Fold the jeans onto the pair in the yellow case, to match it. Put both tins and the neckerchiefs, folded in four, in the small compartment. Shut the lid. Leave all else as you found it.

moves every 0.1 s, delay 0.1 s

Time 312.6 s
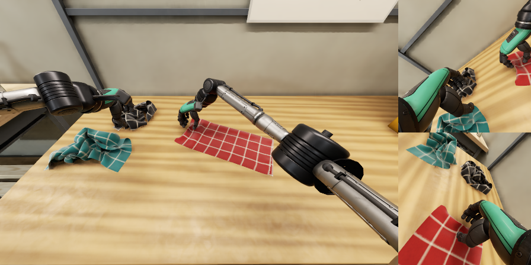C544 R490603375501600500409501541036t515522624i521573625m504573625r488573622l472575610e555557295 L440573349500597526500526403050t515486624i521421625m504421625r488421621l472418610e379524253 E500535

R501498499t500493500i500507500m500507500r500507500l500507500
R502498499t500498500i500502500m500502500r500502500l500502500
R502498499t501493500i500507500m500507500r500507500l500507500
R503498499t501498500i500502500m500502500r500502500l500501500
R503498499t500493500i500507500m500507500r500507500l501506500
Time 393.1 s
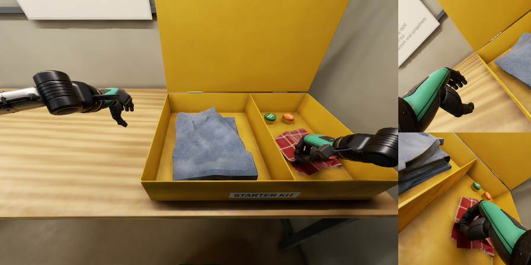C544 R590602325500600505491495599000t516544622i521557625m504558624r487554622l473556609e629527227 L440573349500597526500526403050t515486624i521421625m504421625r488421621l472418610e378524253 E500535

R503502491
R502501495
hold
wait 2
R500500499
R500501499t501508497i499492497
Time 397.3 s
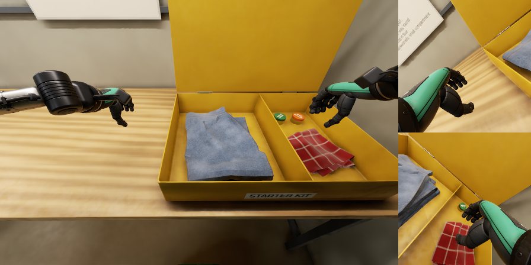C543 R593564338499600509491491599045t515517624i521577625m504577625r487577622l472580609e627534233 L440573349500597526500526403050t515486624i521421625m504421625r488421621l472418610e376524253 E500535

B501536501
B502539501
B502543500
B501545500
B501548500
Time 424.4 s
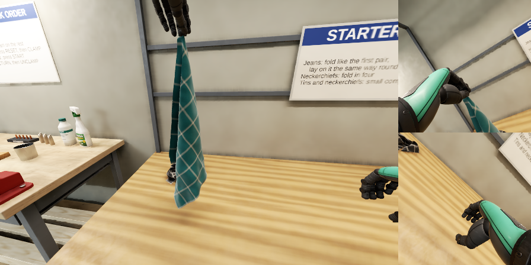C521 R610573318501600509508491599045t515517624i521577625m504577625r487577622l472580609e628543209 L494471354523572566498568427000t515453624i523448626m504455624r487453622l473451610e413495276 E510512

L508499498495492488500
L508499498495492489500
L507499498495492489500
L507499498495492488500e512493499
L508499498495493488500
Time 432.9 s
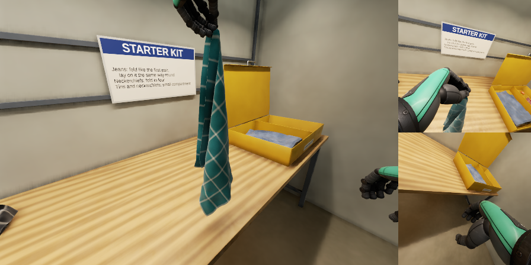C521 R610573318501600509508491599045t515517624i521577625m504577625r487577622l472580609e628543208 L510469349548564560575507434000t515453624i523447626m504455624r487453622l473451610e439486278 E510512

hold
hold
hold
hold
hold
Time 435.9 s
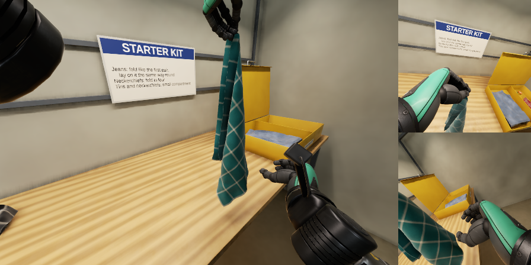C521 R545556334475534591594486531032t515524624i521571625m504571625r487572622l472574609e599587252 L525469359547565560575506434000t515453624i523447626m504455624r487453622l473451610e459488279 E510512

R469498509508511507500t499500500i500499500m500499500r500499500l500499500e456511530 L506500504
R468497510508511507500m500499500e449514523 L507499504
R467498510507511508500m500501500r500499500l500498500e443516517 L507500505
R467499510507511508500m500499500r500499500e446509515 L506499505
R469499510507511507500i500499500 L506500504
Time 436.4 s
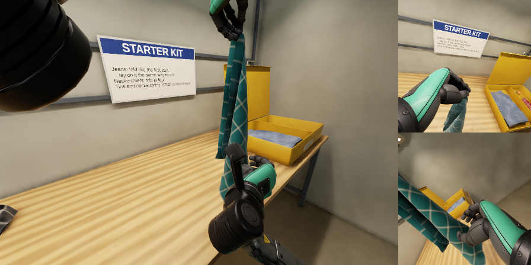C521 R528554340491518598599497510031t515524624i521570625m504571625r487570622l472572609e572593264 L528469362547565560575506434000t515453624i523447626m504455624r487453622l473451610e466490278 E510512

R481498506505507504500 L505500502
R494499502
R500500500
hold
hold
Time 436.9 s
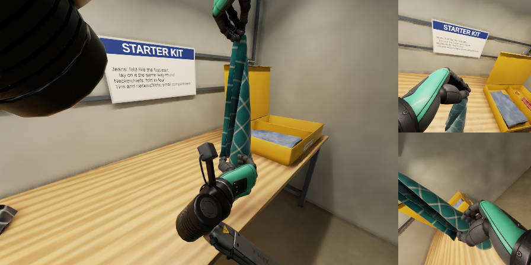C521 R524554342497514599600500503030t515524624i521569625m504569625r487570622l472572609e565593266 L530470362547564560575507434000t515453624i523447626m504455624r487453622l473451610e468491278 E510512

L499499500
hold
hold
hold
hold
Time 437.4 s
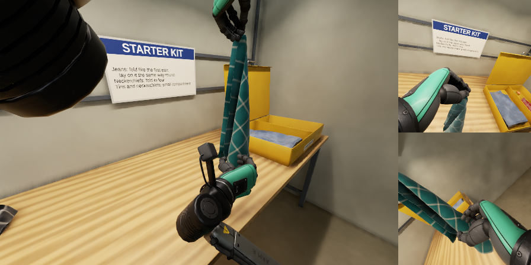C521 R524554342496514599600500504030t515524624i521569625m504569625r487570622l472572609e565593266 L530469362547564560575507434000t515453624i523448626m504455624r487453622l473451610e468491278 E510512

hold
hold
hold
hold
hold
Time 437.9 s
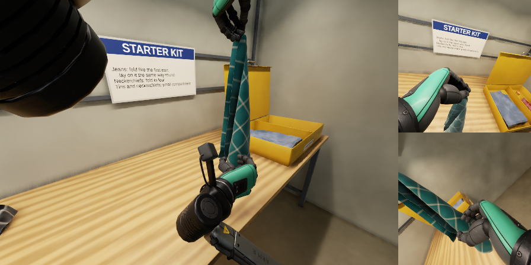C521 R524554342496514599600500504030t515524624i521569625m504569625r487570622l472572609e565593266 L530469362547564560575507434000t515453624i523448626m504455624r487453622l473451610e468491278 E510512

hold
hold
hold
hold
hold
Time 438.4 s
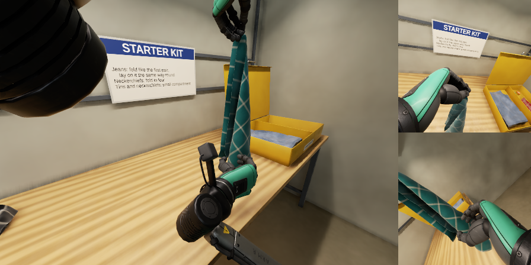C521 R524554342496514599600500504030t515524624i521569625m504569625r487570622l472572609e565593266 L530469362547564560575507434000t515453624i523448626m504455624r487453622l473451610e468491278 E510512

hold
hold
hold
hold
hold
R499501504500502500500t501502500r500498500l500498500
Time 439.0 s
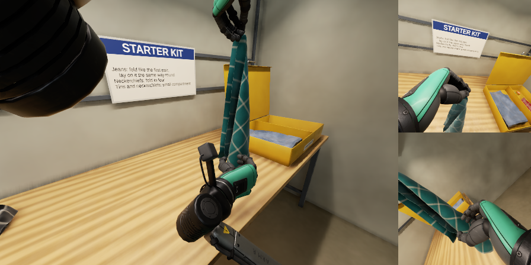C521 R524554342496514599600500504030t515524624i521569625m504569625r487570622l472572609e565593266 L530469362547564560575507434000t515453624i523448626m504455624r487453622l473451610e468491278 E510512

R497503509500504500500t501506499i500498500m500499500r500496500l500496500
R496504511500505500500t500504500i500496500m500496500
R496505510500505500500t500504499i500498500m500499500r500496500l501496500e486500502
R497505510500505500500t500499500m500499500e486500502
R497505510500505500500t500503500i500496500m500495500r500496500l500496500
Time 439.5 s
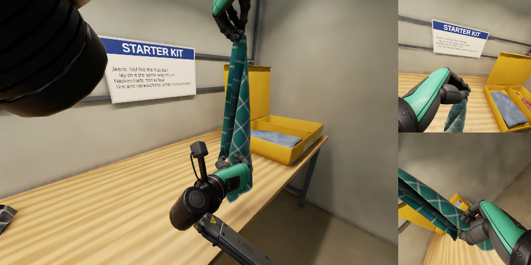C521 R522556347505514599600500495023t515529624i521566625m504567625r487565622l473566609e559592268 L529469362547564560575507434000t515453624i523448626m504455624r487453622l473451610e468491277 E510512

R497504511500505500500t500502501m500495500l500498500
R497504510500505500500i500496500m500495500e493491507
R498502506t500501500i500499500m500499500
R500500502500501500500t500508498i500496499m500498499r500495500l500495500
Rt500503499i500499500m500499500r500497500l500497500
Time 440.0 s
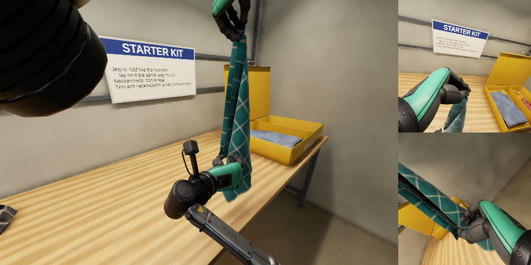C521 R522558351512514598599500488014t515533624i521561625m504562625r487561622l472563609e556589270 L530470362547564560575507434000t515453624i523448626m504455624r487453622l473451610e468491278 E510512

Rt500506498i500497499m500498499r500496500l500496500
Rt501508498i500496499m500498500l500498500
Rt500497501i500501500m500500501r500503500l500503500
Ri500503501m500501501
Rr500504500
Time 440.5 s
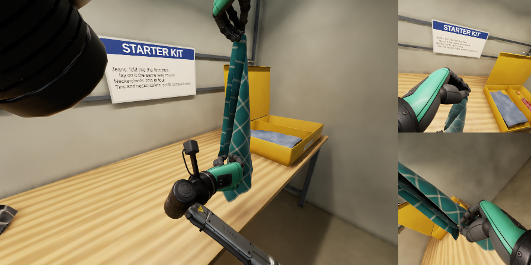C521 R522558351512514598599500488010t515536623i521560625m504561625r487560622l472562609e556589270 L530469362547564560575507434000t515453624i523448626m504455624r487453622l473451610e468491278 E510512

hold
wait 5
R498498501t500501500m500499500r500499500l500499500
R497497503t500505499i500498499m500498499r500498500l500498500e501493506
R498497504t500501500i500499500m500499500r500496500l500497500e503491507
R499498504t500506498i500497499m500498499r500495500l500495500e503492506
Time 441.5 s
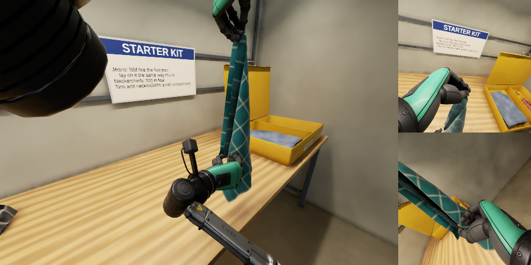C521 R521557352512514598599500488010t515535624i521560625m504560625r487560622l472562609e556587272 L530469362547564560575507434000t515453624i523448626m504455624r487453622l473451610e468491278 E510512

R499498504t501510497i500495499m500497499
R500499504t500498501i500500501m500500501r500502500l500502500
R501500505t500498501i500501501m500500501r500499500l500499500
R501500506t499493502m500501501r500503500l500503500
R501499506
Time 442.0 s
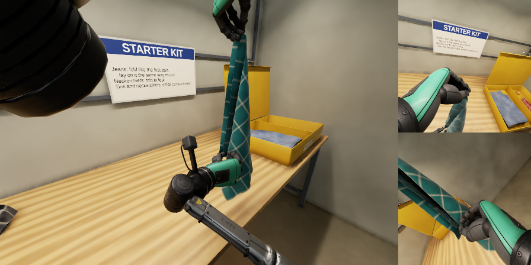C521 R521557355512514598599500488007t515537624i521559625m504559626r487558622l472559610e556585273 L530469362547564560575507434000t515453624i523448626m504455624r487453622l473451610e468491278 E510512

R502499506
R502500507
R502500507
R503499506
R504499506
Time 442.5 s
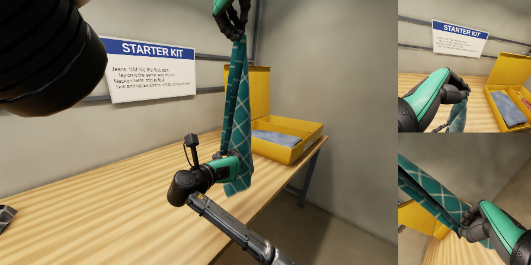C521 R522557359512514598599500488009t515534624i521559625m504559626r487560622l472562610e556585274 L530469362547564560575507434000t515453624i523448626m504455624r487453622l473451610e468491277 E510512

R504500507
R503500507
R502500504
hold
hold
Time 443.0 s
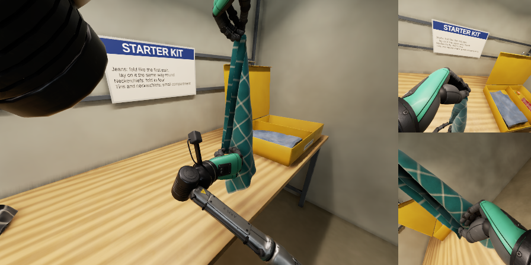C521 R524557362512514598599500488009t515534624i521559625m504559626r487560622l472562610e556584274 L530469362547564560575507434000t515453624i523448626m504455624r487453622l473451610e468491277 E510512

hold
hold
hold
hold
hold
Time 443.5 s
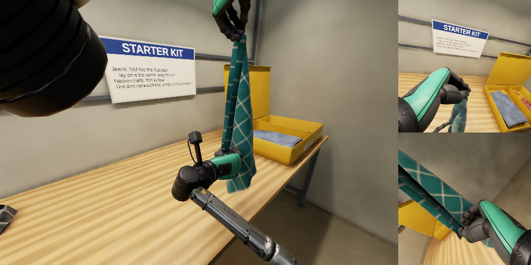C521 R524557362512514598599500488009t515534624i521559625m504559626r487560622l472562610e556584274 L530469362547564560575507434000t515453624i523448626m504455624r487453622l473451610e468491277 E510512

hold
hold
hold
hold
hold
R497499486498499494500t500499500i500501500m500502500r500501500l500501500
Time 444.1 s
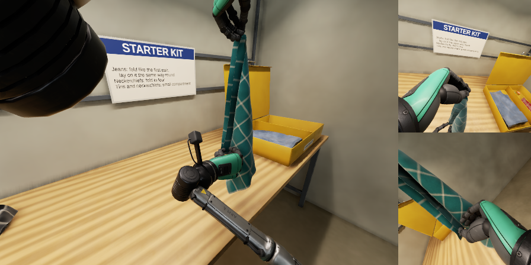C521 R524557362512514598599500488009t515534624i521559625m504559626r487560622l472562610e556584274 L530469362547564560575507434000t515453624i523448626m504455624r487453622l473451610e468491277 E510512

R495498472496499487500t500498500i500502500m500503500r500502500l500502500e507510493
R494498471496499485500i500502500e507511492
R494497477496499485500t500498500i500502500r500502500l500502500e505508494
R494498486495499484500e505503497
R494499493495498484500t500498500i500502500m500501500r500502500l500502500e504502498
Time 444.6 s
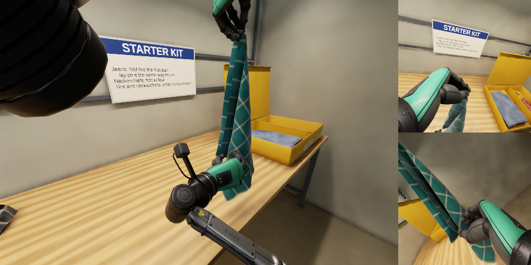C521 R521556349514519597596473492014t515532624i521561625m504562626r487562622l472564610e559588271 L530469362547564560575507434000t515453624i523448626m504455624r487453622l473451610e468491278 E510512

R494498496495498484500r500501500e505500499
R494498496495498483500t500498500i500502500m500502500r500501500
R495498496496499483500r500501500e505500499
R495499497496499484500m500502500r500502500l501501500e503504497
R495499497495498484500i500501500e505502498
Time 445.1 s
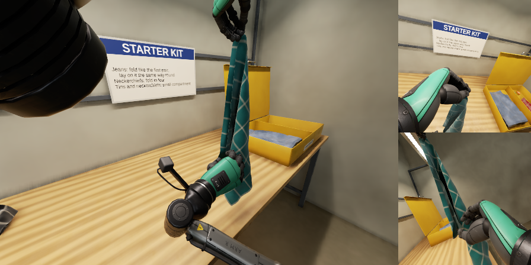C521 R518556347518522596584445497019t515530624i521564625m504564626r487564622l472566610e561588271 L529469362547564560575507434000t515453624i523448626m504455624r487453622l473451610e468491278 E510512

R495499497495498483500t500498500i500502500l500502500
R496498498495498483500
R496498498495498484500m500502499r500501500l500502500
R496499498495498484500
R496499498495498483500t501499500i500501500m500502500r500502500l500502500
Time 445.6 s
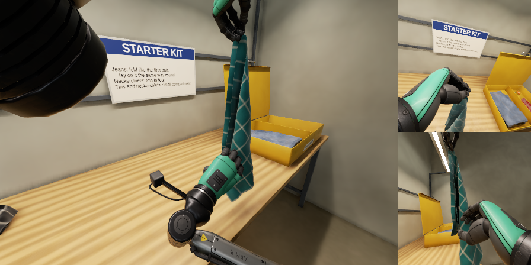C521 R516555346522526594563422506023t514528624i521566625m504566625r487566622l473568610e566587271 L530469362547564560575507434000t515453624i523448626m504455624r487453622l473451610e468491278 E510512

R496499498495498483500
R496499498495498484500t500498500i500502500m500501500r500502500e511491504
R496499499495498484500m500501500
R497498499495498483500t500498500i500502500m500502500l500501500
R497499499495498483500r500501500
